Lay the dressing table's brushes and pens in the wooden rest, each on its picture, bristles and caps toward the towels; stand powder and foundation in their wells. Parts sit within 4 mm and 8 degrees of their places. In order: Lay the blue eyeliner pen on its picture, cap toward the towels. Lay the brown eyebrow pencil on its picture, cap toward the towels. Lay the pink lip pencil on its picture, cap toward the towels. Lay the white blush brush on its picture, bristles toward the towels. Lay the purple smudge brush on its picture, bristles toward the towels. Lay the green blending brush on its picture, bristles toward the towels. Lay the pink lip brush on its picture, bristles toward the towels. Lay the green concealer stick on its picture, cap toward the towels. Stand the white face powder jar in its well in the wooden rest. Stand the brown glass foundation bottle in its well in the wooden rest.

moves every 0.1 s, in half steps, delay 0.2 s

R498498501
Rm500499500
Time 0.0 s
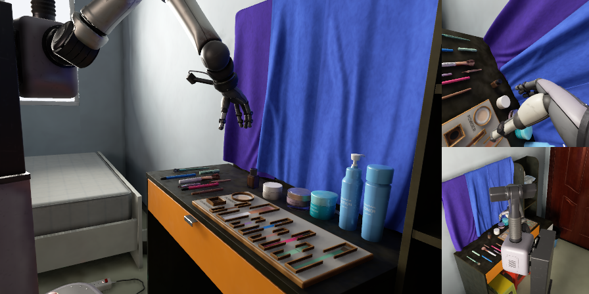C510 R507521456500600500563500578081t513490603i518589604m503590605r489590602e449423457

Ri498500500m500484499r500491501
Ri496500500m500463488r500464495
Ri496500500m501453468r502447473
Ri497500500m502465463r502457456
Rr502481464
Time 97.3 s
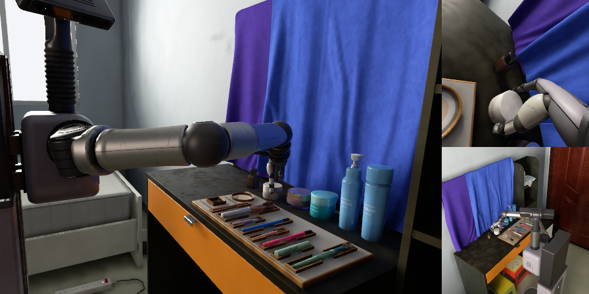C510 R540569470500600500522500597070t513498604i519579607m505581605r492534555e492523388

Rt499500500i500503498m500500501r500500501
Rt500498500m500501500r500500501
Ri501499499
Rt500498500i501499500
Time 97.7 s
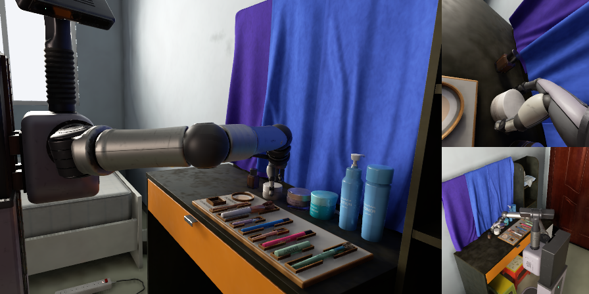C510 R540571470500600500522500597067t513501605i519582606m505580606r492534555e492524388

Rt500504500i500495500m500495500
Rt500504500
Ri500496500m500495500
Rt500503500i500495500m500495500
Rt500503500i500495500m500495500
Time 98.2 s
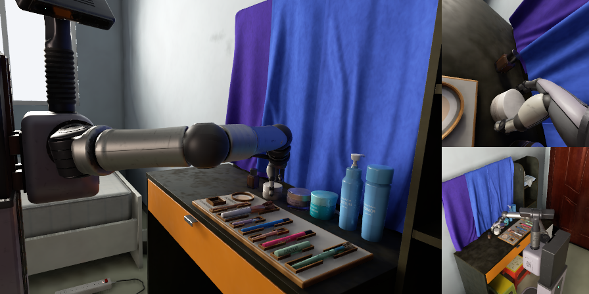C510 R540571470500600500522500597062t513502605i520577605m505575605r492534556e492524388

Rt500504500i500495500m500495500
Ri500495500m500495500
Rt500499500i500495500m501500500
Ri500499500m500501500
Rt500505500m500498500
Rt500511500i500498500m500495499r500500497
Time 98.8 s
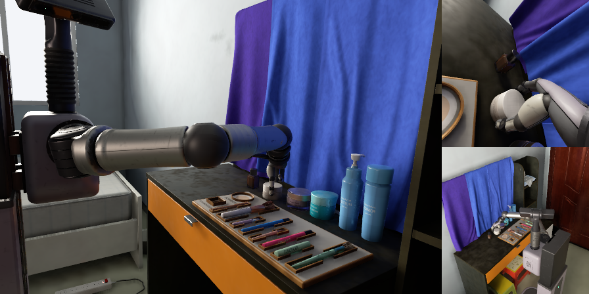C510 R540571470500600500522500597054t513503605i520570605m505571605r492534556e492524388

Rt500512500i500496500
R498494501i500495500m500494499
R498486501i499495500r500500498
R498478501r500500498
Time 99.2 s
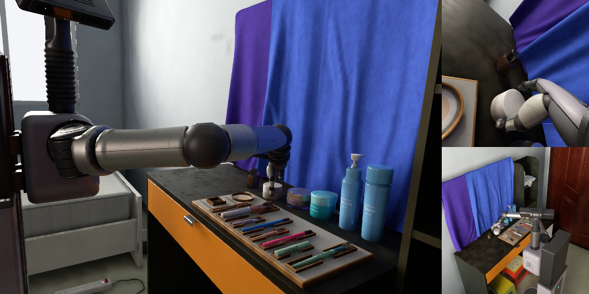C510 R540571470500600500522500597053t513505605i520570605m506571605r492534553e492524388

R496472501t501510500r500500498
R496470500
R493470498r500500498
R484472491e496496484
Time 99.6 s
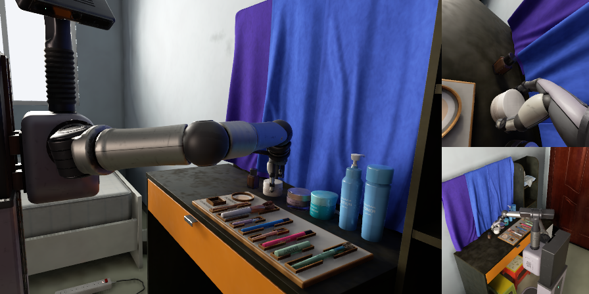C510 R540568470500600500522500597053t513505605i520570606m505570605r492534551e492523388

R466478483
R446486471r500501498
R428492461
R417498455
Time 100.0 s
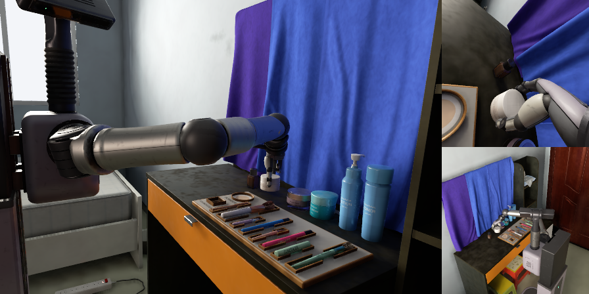C510 R537563468500600500523500597053t513505605i520570606m505570605r492534549e491522386

R412504454
R422504459r500501499
R441506469
R462504480
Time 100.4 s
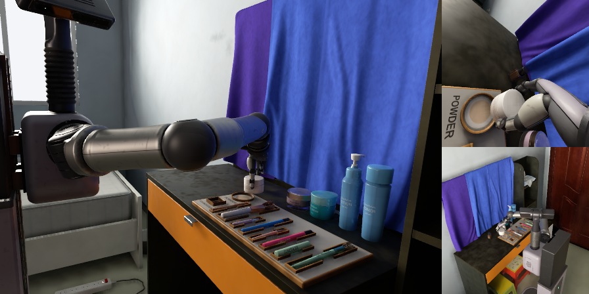C510 R523563460501600500523500597053t513505605i520570606m505570605r492535548e486521373

R480504493
R493502498
hold
R498500501
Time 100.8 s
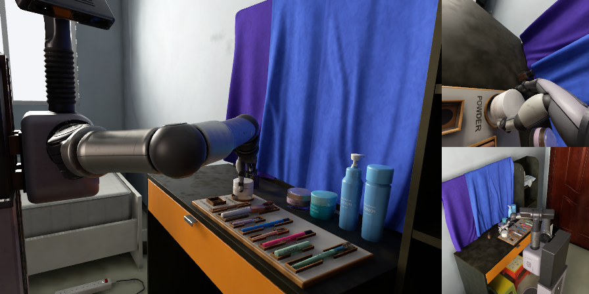C510 R516564457500600500523500597053t513505605i520570606m505570605r492536547e483522366

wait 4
R500500500
R500504500
R498506501
R498508501
R498508501
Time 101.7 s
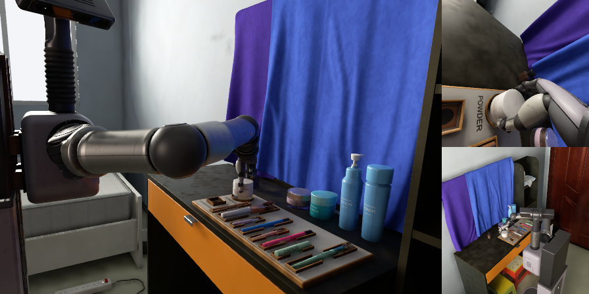C510 R516565457500600500522500597053t513505605i520570606m505570605r492536547e483523366

R498510501
R498508501e503512501
R498506501e503512501
Re499504498
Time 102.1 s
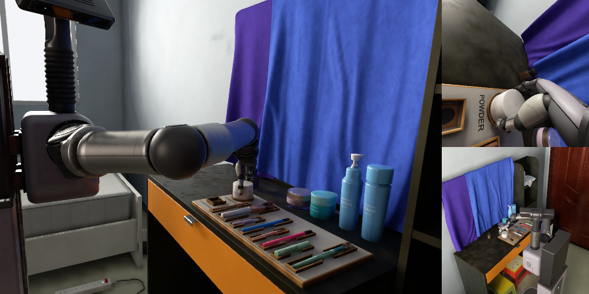C510 R516566457500600500522500597053t513505605i520570606m505570605r492536547e483523366

R498502501
hold
hold
hold
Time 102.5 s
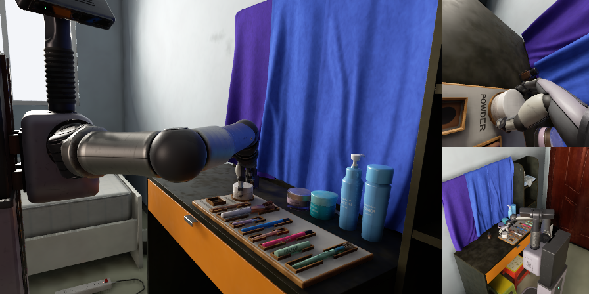C510 R516568457500600500522500597053t513505605i520570606m505570605r492536547e483524366

hold
hold
R501500502
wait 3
Rt499506500i500498500m500497500
Rt500501500i500499500m500499500
Rt500499500i500501500m500501500
Rt500497500i500503500m500503500
R498500501t500497500i500504500m500504500
Rt500494500i500508500m500508500r500499502
Rt500497500r500499504
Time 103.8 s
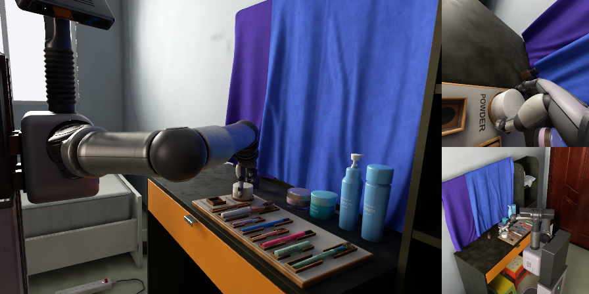C510 R517568457500600500522500597057t513502605i520572606m505572605r492536547e483524366

Rr500499504
R498492501r500499505
R498480501r500499504
R499466503t499500500r500499504
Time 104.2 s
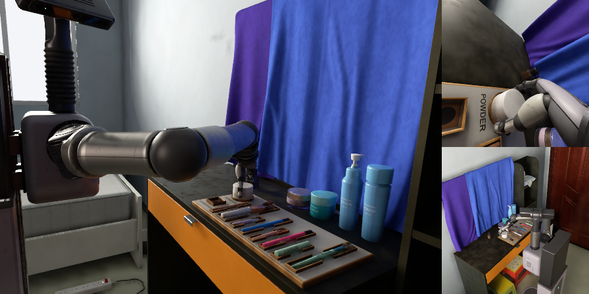C510 R516568457500600500522500597068t513499605i520579606m505579605r492535551e483524366

R499456503
R499452503
R498450501
R500456506500504500500
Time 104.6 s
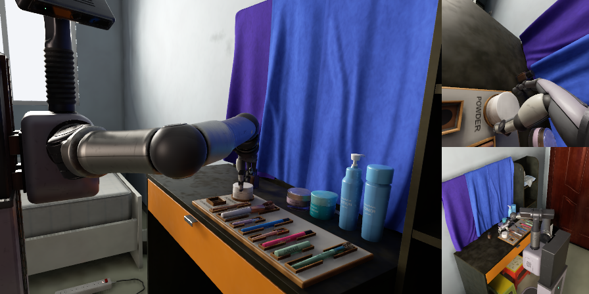C510 R517562457500600500523500597068t513499605i520579606m505579605r492534555e483523366

R503466518500508500500
R510478539500518500500
R518488564500530500500e524480553
R525496589500542500500e532476578
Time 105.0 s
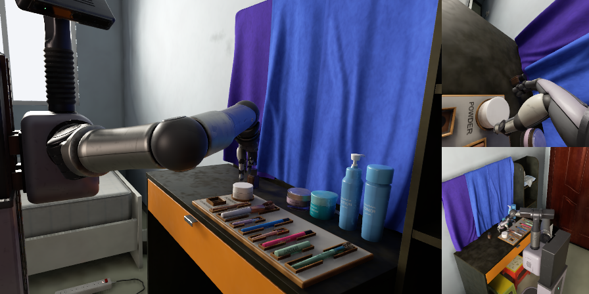C510 R517555459500600500526500597068t512499605i520579606m505579605r492534555e483520368

R531500610500552500500
R534500618500554500500
R532502614500552500500
R527504595501546497500
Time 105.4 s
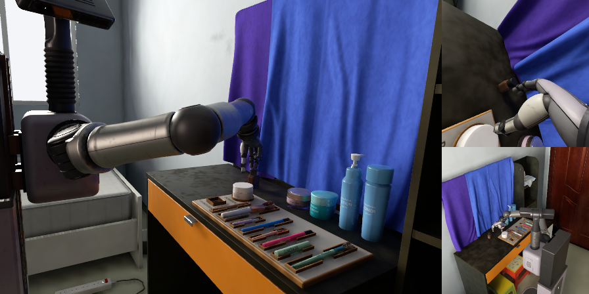C510 R522554474499600500549501587068t512499605i520579606m505579605r492534555e488516380

R520506569501534497500
R512504543501522497500
R504504522
hold
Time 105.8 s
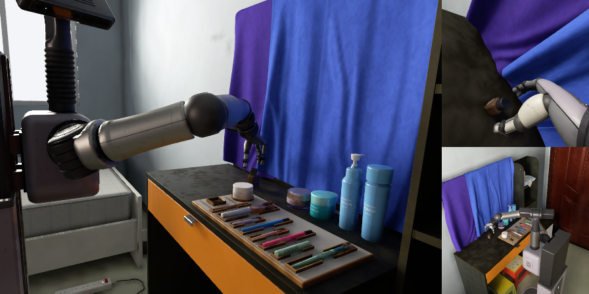C510 R527555490499600500570500572068t512499605i520579606m505579605r492534555e491510399

R499500503
hold
hold
R498508501500504500500t500507500i500493500m500492500
R497518499500508500500t500511500i500489500m500489500
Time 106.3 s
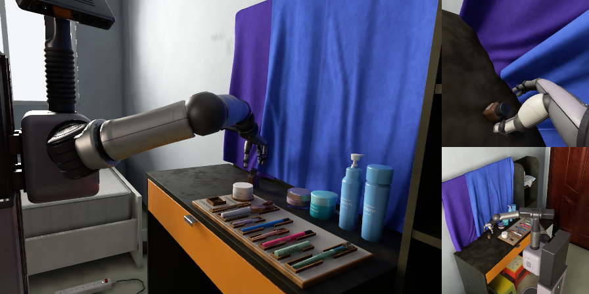C510 R527556492500600500572500570068t512499605i520579606m505579605r492534555e491510402

R497530499t500511500m500494500e504514500
R498538501t500503500i500496500m500495500e506520500
R498542501t500503500i500498500
R498540501i500498500
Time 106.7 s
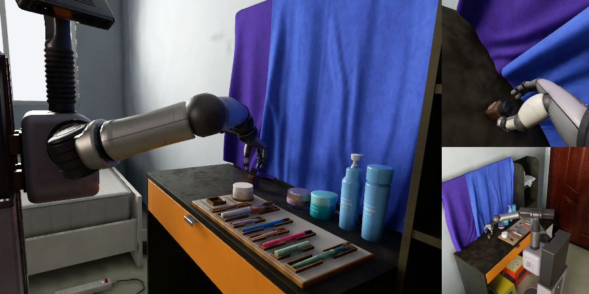C510 R527560492500600500574500567049t513509605i520569606m505571605r492534555e491511403

R496534501t500501500i500499500
R498524501t500502500i500498500m500498500
Rt500501500i500501500m499500500
R498504501i500501500m500501500
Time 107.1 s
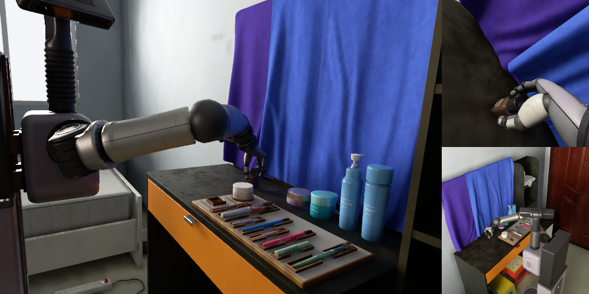C510 R527567492500600500574500567045t513510605i520568606m505568605r492534555e492514403

Ri500501500m500501500
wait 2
Rt500504500i500495500m500495500
hold
Rt500505500i500495500m500495500
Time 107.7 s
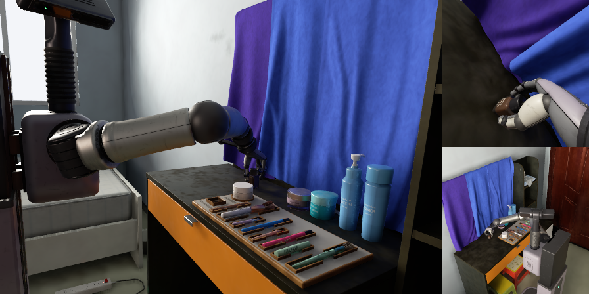C510 R527568492500600500574500567044t513511605i520568606m505568605r492534555e492514403

Rt500505500i500494500m500495500
Rt500505500i500494500m500495500
Rt500505500i500494500m500495500
Rt500501500i500498500m500495500
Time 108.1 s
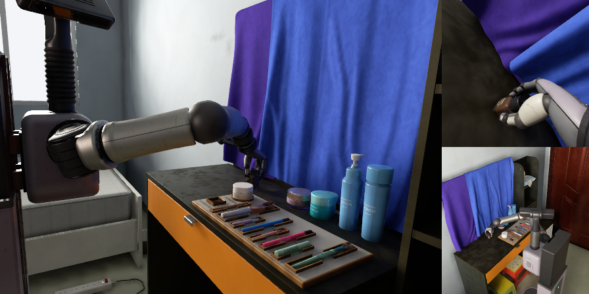C510 R527568492500600500574500567034t513516605i520562606m505562605r492534555e492514403

Rt500504499i500497499m500499499
Rt501509498i499496499m500498499r500500499
Rt501512498i499495499m500497499r500500497
R498490501t501510498m500496499
R498472501i500494499
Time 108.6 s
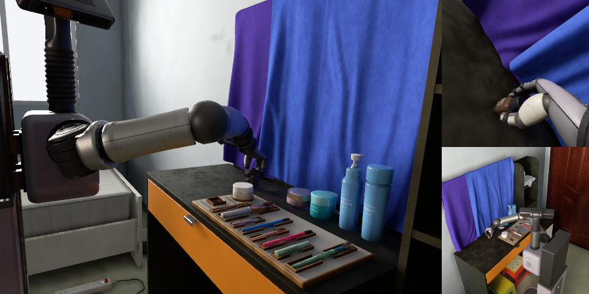C510 R527568492500600500574500567029t513517605i520558606m505559605r492534555e492514403

R498452501r500500498
R496438501r500500498
R496434500
R492436497500496500500r500500498e494482496
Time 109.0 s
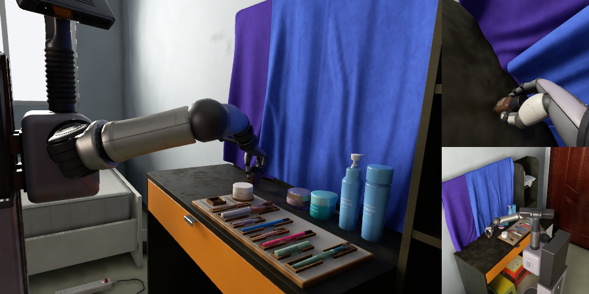C510 R527566492500600500574500567028t513518605i520559606m505559605r492534552e492513403

R485442484500486500500e495492476
R477454466500470500500
R463470441500450500500r500501498
R445484418500430500500
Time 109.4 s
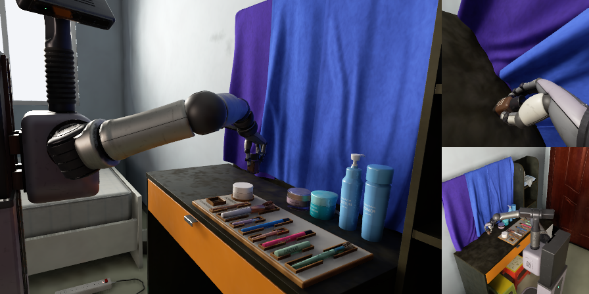C510 R526554491500600500572500569028t513518605i521558606m505559605r492534550e490509401

R435494401500414500500
R426496389500404500500
R423502386500400500500r500501499e474552398
R422508384500398500500
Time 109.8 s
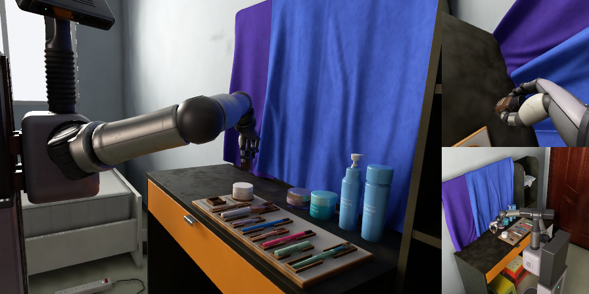C510 R518550478500600500542500591028t513518605i521558606m505559605r492535548e489513385

R427518391500402500500
R432528400500410500500
R444536419499428503500
R458540441499448503500
